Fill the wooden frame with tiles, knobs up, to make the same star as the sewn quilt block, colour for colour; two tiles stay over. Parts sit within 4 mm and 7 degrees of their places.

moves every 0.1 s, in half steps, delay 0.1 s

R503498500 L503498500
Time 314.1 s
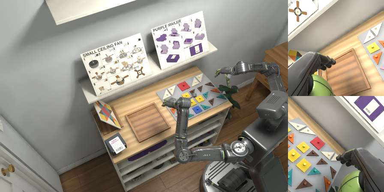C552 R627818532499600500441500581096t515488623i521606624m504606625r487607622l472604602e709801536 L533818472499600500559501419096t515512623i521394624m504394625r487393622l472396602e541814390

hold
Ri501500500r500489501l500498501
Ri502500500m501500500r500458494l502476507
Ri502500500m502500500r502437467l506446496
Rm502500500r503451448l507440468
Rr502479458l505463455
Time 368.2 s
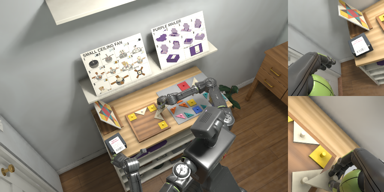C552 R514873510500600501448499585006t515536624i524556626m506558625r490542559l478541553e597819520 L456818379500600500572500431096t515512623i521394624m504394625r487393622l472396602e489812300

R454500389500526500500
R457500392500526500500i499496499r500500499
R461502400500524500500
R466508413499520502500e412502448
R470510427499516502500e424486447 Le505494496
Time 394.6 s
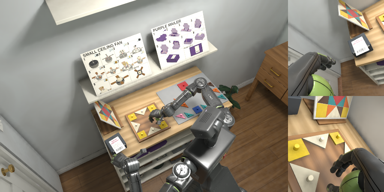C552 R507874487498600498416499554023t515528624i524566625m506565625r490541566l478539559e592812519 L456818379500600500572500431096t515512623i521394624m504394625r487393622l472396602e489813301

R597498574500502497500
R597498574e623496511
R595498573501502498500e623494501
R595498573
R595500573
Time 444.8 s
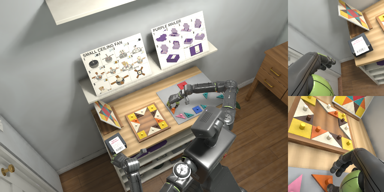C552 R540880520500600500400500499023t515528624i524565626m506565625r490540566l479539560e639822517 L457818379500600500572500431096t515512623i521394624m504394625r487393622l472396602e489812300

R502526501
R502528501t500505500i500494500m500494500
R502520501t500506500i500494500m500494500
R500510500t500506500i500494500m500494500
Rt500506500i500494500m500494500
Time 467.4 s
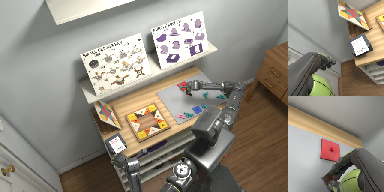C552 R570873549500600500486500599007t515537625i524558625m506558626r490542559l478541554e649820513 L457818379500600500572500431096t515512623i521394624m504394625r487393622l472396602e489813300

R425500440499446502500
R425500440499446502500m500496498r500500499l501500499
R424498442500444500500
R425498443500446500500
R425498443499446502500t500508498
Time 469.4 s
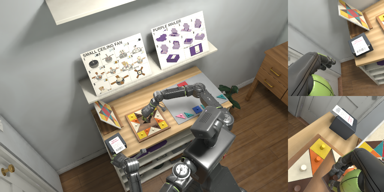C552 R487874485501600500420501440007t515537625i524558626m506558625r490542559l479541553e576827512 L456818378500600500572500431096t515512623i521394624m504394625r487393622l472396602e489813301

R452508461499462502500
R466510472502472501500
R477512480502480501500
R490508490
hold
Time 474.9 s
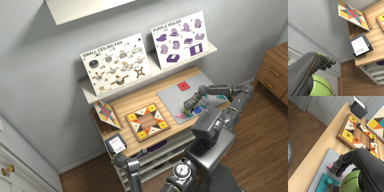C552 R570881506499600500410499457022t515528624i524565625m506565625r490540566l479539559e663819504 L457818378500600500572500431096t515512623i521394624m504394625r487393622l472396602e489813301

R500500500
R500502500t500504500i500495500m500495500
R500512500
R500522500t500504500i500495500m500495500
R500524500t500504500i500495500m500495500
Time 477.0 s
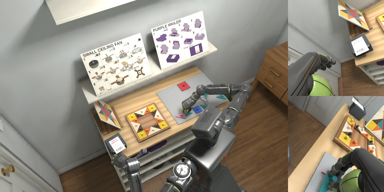C552 R564876504499600500410500456007t515534625i524556626m506556626r490541559l478540553e658821508 L457818378500600500572500431096t515512623i521394624m504394625r487393622l472396602e489813301

R382488467
R376496465
R372498463
R372498463502502501500t501506499i499497499m500497499
R371498462t501507498e364506510
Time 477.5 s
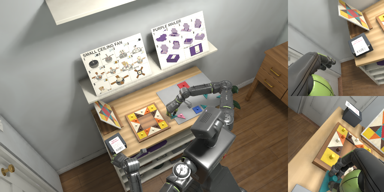C552 R529873494500600500410500457007t515535624i524556626m506556626r490542560l478541554e620826521 L457818379500600500572500431096t515512623i521394624m504394625r487393622l472396602e489813301

R372500463r499500499e364500497
R378502465m500496498l500500499
R386504468
R401506472r500500499
R417510477
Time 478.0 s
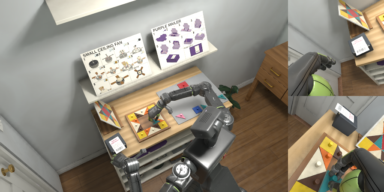C552 R496874484500600500410500457006t515535624i524556626m506556625r490542559l478541553e587827517 L456818378500600500572500431096t515512623i521394624m504394625r487393622l472396602e489813301

R439512484
R459514488
R481508495t500505499m500497499
Rm500498499r500500501
Rl501500501
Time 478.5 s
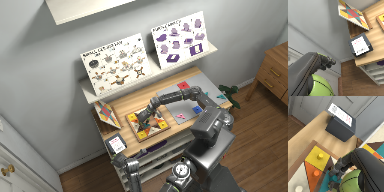C552 R483877480500600500410500457007t515535624i524556626m506556625r490542558l478541553e577829512 L456818378500600500572500431096t515512623i521394624m504394625r487393622l472396602e489813301

hold
R502500501r500500501
R502512501499502502500
R503524500
R504526501497500500500
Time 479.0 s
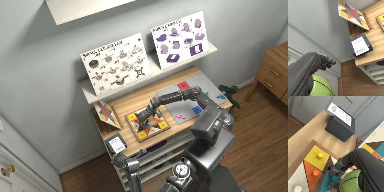C552 R483878481499600500409499458007t515535625i524556626m506556626r490542560l479541554e577830512 L456818379500600500572500430096t515512623i521394624m504394625r487393622l472396602e489813301

R504520501
R501512498
R501506496e494496498
R501502496
R501500496
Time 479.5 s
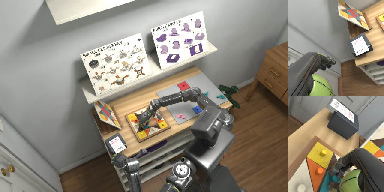C552 R483883480499600498409499458007t515535625i524556626m506556626r490542560l479541554e577832512 L456818379500600500572500431096t515512623i521394624m504394625r487393622l472396602e489813301

R502502497
R503504500
hold
hold
R503498500t500504499i499498499
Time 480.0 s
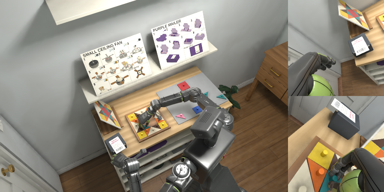C552 R483884480499600498409499458007t515535625i524556626m506556626r490542560l479541554e577833512 L456818378500600500572500431096t515512623i521394624m504394625r487393622l472396602e489813301

Rt500501500i500499500m500499500
Rt500499500i500501500m500501500
R502496501t500497500i500503500m500503500
R503492500t500495500i500505500m500505500
R503484500t500492500i500510500m500510500r500500502l500500502
R504470501t500496500i500507500m500510500r500499504
R512458504500502500500t500499500m500505500r500499505
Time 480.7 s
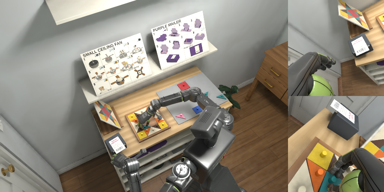C552 R483881480499600498409499458024t515527625i524565626m506566625r490541562l478541556e577831512 L456818379500600500572500431096t515512623i521394624m504394625r487393622l472396602e489813301

R537460514500508500500m501500500r500499503l500500502
R565468524500512500500i500499500m500498500r500500502
R588478532500516500500l500500502
R605486537500520500500r500500501e606482533
R615494540500524500500l500499501
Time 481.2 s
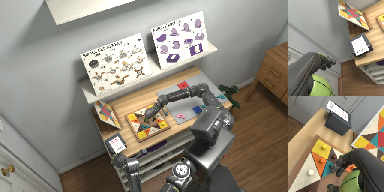C552 R498874485499600499405499467023t515528625i524565626m506566625r490541566l478541558e590827518 L457818379500600500572500431096t515512623i521394624m504394625r487393622l472396602e489813301

R620496541500524500500
R622498541500524497500
R621498542500524497500l501499501
R623498544498524499500
R623498544500524500500
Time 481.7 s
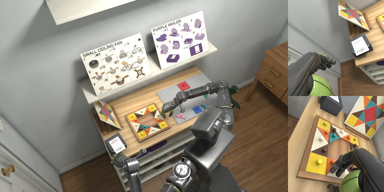C552 R530873497499600500401499490023t515528625i524565626m506566625r490540566l479539559e624825521 L457818379500600500572500431096t515512623i521394624m504394625r487393622l472396602e489813300

R621500542501524498500
R620500544500522497500
R620498544498522499500
R620498544498524499500
R620500544500526497500
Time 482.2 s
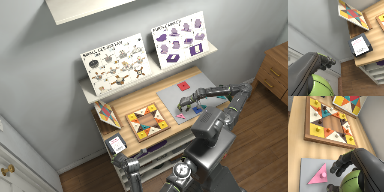C552 R563873509499600500401499512023t515528625i524565626m506566625r490540566l479539560e660819507 L457818379500600500572500431096t515512623i521394624m504394625r487393622l472396602e489813300

R617502544501524498500e586472407
R616506543501522498500e570478408
R608508540498522499500e554482416
R596512536498520499500e539484429
R580520531501516498500e526488447
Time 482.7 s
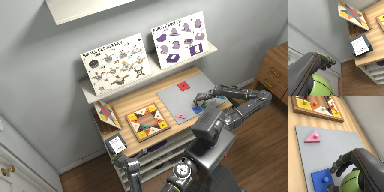C552 R596875520499600500406499535023t515528625i524565626m506566625r490540566l479539560e684811479 L457818378500600500572500431096t515512623i521394624m504394625r487393622l472396602e489813301

R560526523501512498500e518492463
R539528518501508498500 Le500500500
R520518510
R505506504498502499500
R499498502
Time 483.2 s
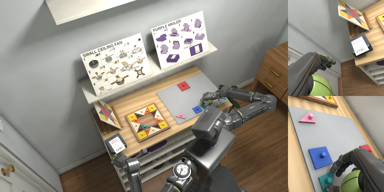C552 R606881524500600500409500541023t515528625i524565626m506566625r490540566l479539560e686811473 L457818378500600500572500431096t515512623i521394624m504394625r487393622l472396602e489813301

hold
R497502500t500506500i500494500m500495500
R497514500
R500524500t500506500i500493500m500495500
R499526502t500506500i500493500m500495500
R499520502t500506500i500493500m500495500
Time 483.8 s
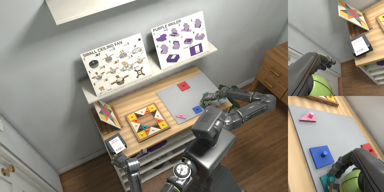C552 R606884524500600500409500541010t515534625i524558626m506560626r490540566l479539560e686811475 L457818378500600500572500431096t515512623i521394624m504394625r487393622l472396602e489813301

R499510502t500501499i499497499m500494499
R500504500t500506498i499497499m500498499
Rt501509497i499496498m500498498r500500497l500500498
hold
Rm500497499r500500497l501500497
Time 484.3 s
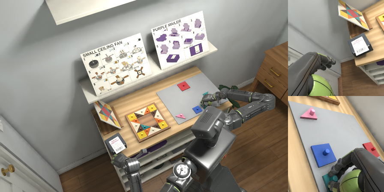C552 R606886524500600500409500541006t515536625i524555626m506558625r490540565l479539558e685811475 L457818378500600500572500431096t515512623i521394624m504394625r487393622l472396602e489813301

Rr500500497
Rr500500497l501501498
Rr500500497l500500498
R499498502
R497476500r500501498l500501498
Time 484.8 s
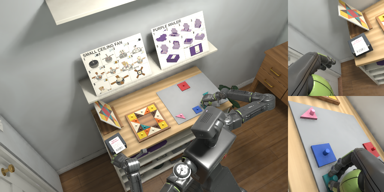C552 R606886524500600500409500541006t515536625i525555626m506558626r490540560l479539555e685811475 L457818378500600500572500431096t515512623i521394624m504394625r487393622l472396602e489813301

R493454500500498500500
R473448492500488500500
R449454484500478500500m500496498r499501499
R423466476500468500500
R405480473500460500500
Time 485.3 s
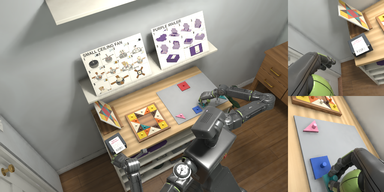C552 R597875521500600500404500527006t515536625i525555626m506558625r490541558l479541553e683811479 L457818378500600500572500431096t515512623i521394624m504394625r487393622l472396602e489813301

R392490467500454500500
R386496465499452502500
R382498463499450502500
R382498463500448500500
R385500463500450500500
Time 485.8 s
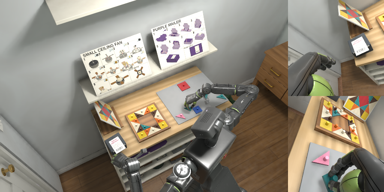C552 R569873512500600500401500487006t515536625i525555626m506558625r490541558l479541553e668817500 L457818379500600500572500431096t515512623i521394624m504394625r487393622l472396602e489813301

R382498463500450500500e376522576
R384498461500450500500e370514564
R384500461500450500500
R385500463500450500500
R386498461500450503500
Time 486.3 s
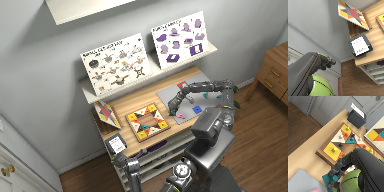C552 R537873502501600500418501443006t515536625i525555626m506558625r490541558l479541553e634822519 L457818379500600500572500431096t515512623i521394624m504394625r487393622l472396602e489813301

R391502462500452503500
R397504464499456502500
R409506468500460500500e376506481
R424508474502466501500
R443510482500474503500
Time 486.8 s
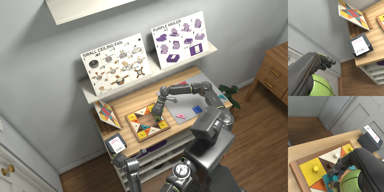C552 R507875492501600500451500413006t515536625i525555626m506558625r490541558l479541553e590827518 L456818379500600500572500431096t515512623i521394624m504394625r487393622l472396602e489812301

R464512488500484503500
R485506493502492501500
R498500499
hold
hold
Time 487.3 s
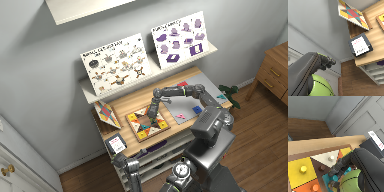C552 R502877490500600500458500409006t515536625i525555626m506558625r490541558l479541553e583828515 L457818379500600500572500430096t515512623i521394624m504394625r487393622l472396602e489813301

R502512501500502500500
R500526503500504500500
R502528501
R503520500
R504512498
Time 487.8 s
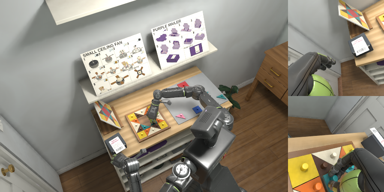C552 R502882490500600500457500410006t515536625i525555626m506558625r490541558l479541553e583831515 L456818379500600500572500431096t515512623i521394624m504394625r487393622l472396602e489813301

R504506498
R507502498
R506502499
R504502501
R503504500
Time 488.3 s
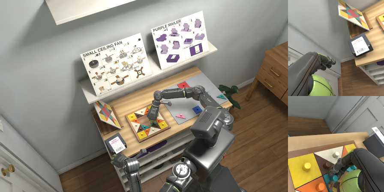C552 R503884490500600500457500410006t515536625i525555626m506558625r490541558l479541553e584832515 L456818379500600500572500431096t515512623i521394624m504394625r487393622l472396602e489813300

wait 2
R503498500t501506498i499497499m500497499
Rt500502500i500499500m500499500
Rt500499500i500501500m500501500
R503496500t500497500i500503500m500503500
R503492500t500495500i500506500m500505500
R503484500t500492500i500512500m500509500r500499503l500499502
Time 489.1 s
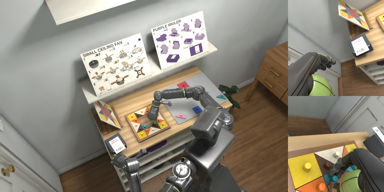C552 R503884490500600500457500410012t515532625i525558626m506561625r490541558l479541553e584832515 L456818379500600500572500431096t515512623i521394624m504394625r487393622l472396602e489813301

R506470502t500495500i499508500m500505500r500499504l500499504e504480505
R512460504500502500500r500500504
R535460514500510500500t500500499m500499500r500501503l500500503
R561468526500518500500r500500502
R585478537500522500500r500500502l501500502
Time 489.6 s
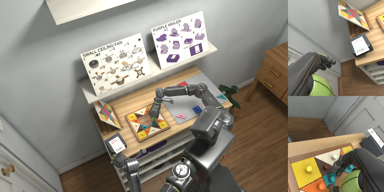C552 R509875493500600501451501413023t515528624i524566626m506566626r490541564l478540558e593827519 L456819378500600500572500431096t515512623i521394624m504394625r487393622l472396602e489813301

R601486542500526500500e617486522
R610494547498530499500r500500502e627488512
R613496546498532499500r500499501e631490500
R615498547500532500500e635486488
R616500549500532500500
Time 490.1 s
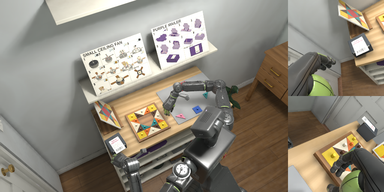C552 R535874504501600500431501428023t515528624i524566626m506565625r490540566l479539559e620825521 L457818379500600500572500431096t515512623i521394624m504394625r487393622l472396602e489812300

R616498549500532500500
R616498549498532499500
R616498549498530499500
R614498549500530500500
R614498549500532500500
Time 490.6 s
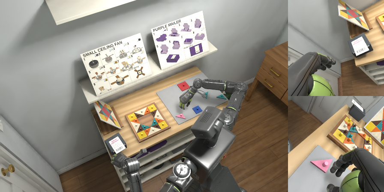C552 R567874517500600500413500451023t515528624i524566626m506565625r490540566l479539559e654821511 L457818379500600500572500431096t515512623i521394624m504394625r487393622l472396602e489813301

R614500549498532499500
R614500549498532499500
R614500549501532498500
R614500549501532498500e549484439
R615500550500532500500e540490445
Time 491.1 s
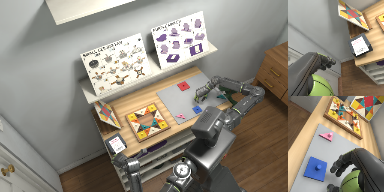C552 R601874532500600500401500483023t515528624i524566626m506565625r490540566l479539559e677813489 L457818378500600500572500431096t515512623i521394624m504394625r487393622l472396602e489813301

R612500551500530500500e531494453
R611500549501530498500
R608504547500530497500
R603508543500530497500
R591514539500526500500
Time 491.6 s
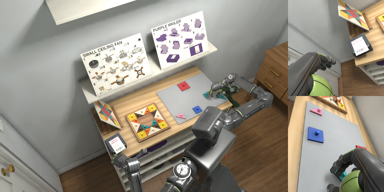C552 R628874543500600500400500509023t515528624i524566626m506565625r490540566l479539559e683811480 L457818378500600500572500431096t515512623i521394624m504394625r487393622l472396602e489812300

R576518533500522500500
R555524527501516498500
R537526518501510498500
R518516509
hold
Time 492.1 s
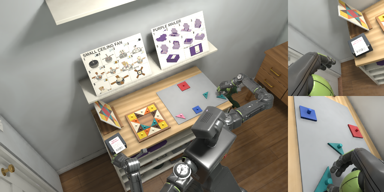C552 R645881551499600500403499524023t515528624i524566626m506565625r490540566l479539559e684812478 L457818379500600500572500431096t515512623i521394624m504394625r487393622l472396602e489812300

hold
hold
R497500500
R497502500t500504501i500494500m500495500
R497512500
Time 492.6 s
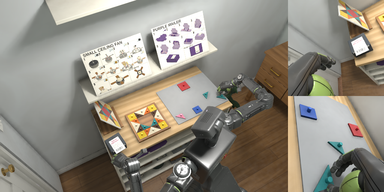C552 R645881551500600500403500524021t515528624i524564626m506564626r490540566l479539559e684812479 L457818378500600500572500431096t515512623i521394624m504394625r487393622l472396602e489812300

R497522500t500504500i500493499m500494499
R499524502t500506500i500493500m500494500
R497520500t500506500m500495500
R497510500t500505500i500494500m500495500
Rt500504499i499498499m500499499
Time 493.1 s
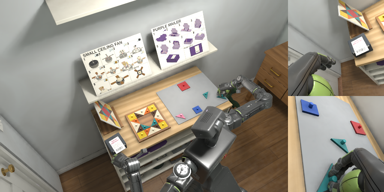C552 R645886551500600500403500524008t515534625i524555626m506556626r490540566l479539559e683813480 L457818378500600500572500431096t515512623i521394624m504394625r487393622l472396602e489812300

Rt501508497i499497498m500498498r500501498l500500498
Rr500500497
Rr500500497l500500497
Rt501506498r500500497
Rr500500497l501501498
Rr500500497l501501498
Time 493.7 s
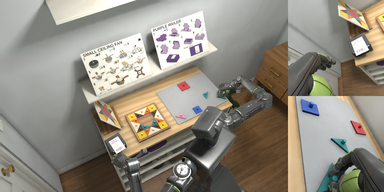C552 R645886551500600500403500524007t515535624i524556625m506557625r490540562l478540556e683813480 L457818378500600500572500431096t515512623i521394624m504394625r487393622l472396602e489812300

hold
Rr500501498l500501498
R497502500
R494502501
hold
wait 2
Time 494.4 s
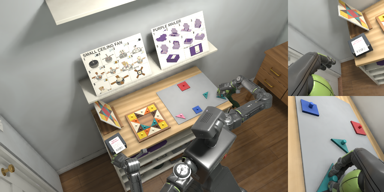C552 R644886551500600500403500524007t515535624i524555625m506557625r490541559l479541553e683813480 L457818378500600500572500431096t515512623i521394624m504394625r487393622l472396602e489812300

R497478500
R490454500
R469448494
R444456485
R419468478
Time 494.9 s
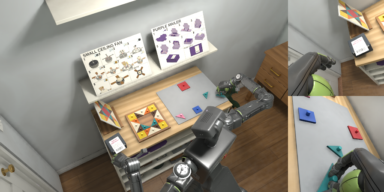C552 R638877549500600500403500524007t515535624i524555625m506557625r490541559l479541553e684811478 L457818378500600500572500431096t515512623i521394624m504394625r487393622l472396602e489812300

R398478472
R383488471
R376494468
R374496467
R374498467
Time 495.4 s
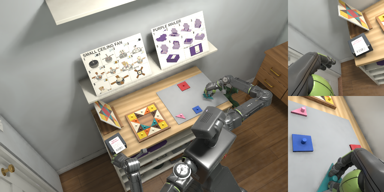C552 R608874541500600500403500524007t515535624i524555625m506557625r490541559l479541553e681809484 L457818378500600500572500431096t515512623i521394624m504394625r487393622l472396602e489812300

R373498466
R374498464
R374500464499498502500
R374500467
R376498468
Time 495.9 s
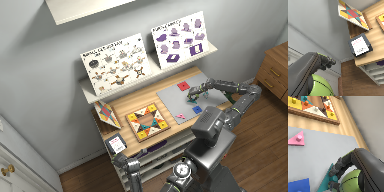C552 R574874531500600499403500523007t515535624i524555625m506557625r490541559l479541553e667816501 L457818378500600500572500431096t515512623i521394624m504394625r487393622l472396602e489812300

R376498465
R376500465e401534563
R376500465502500501500e389532556
R376498465e384532547
R378500465e376530536
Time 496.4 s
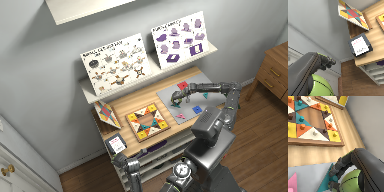C552 R540874522500600500403500523007t515535624i524555625m506557625r490541559l479541553e639826517 L457818379500600500572500431096t515512623i521394624m504394625r487393622l472396602e489813301

R377498466e374522527
R378500465e372520516
R383500466e375514505
R392504467
R405504473502498501500
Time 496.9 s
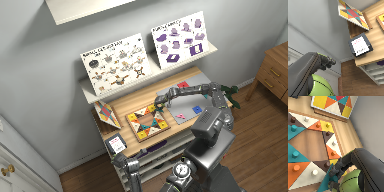C552 R507874513500600499403500523007t515535624i524555625m506557625r490541559l479541553e606831520 L456818379500600500572500431096t515512623i521394624m504394625r487393622l472396602e489813301

R420508476
R441510482
R460512487
R481508495
Rt500507498r500501499
